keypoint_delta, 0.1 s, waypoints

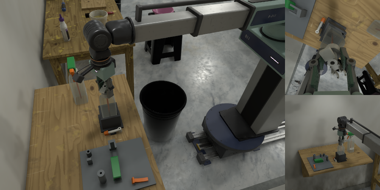R -129 552 553, 0 100 0, -74 0 68, 35. Camera 1543, 1 72 69, 100 -1 0

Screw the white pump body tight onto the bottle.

R499499500505500481500501517
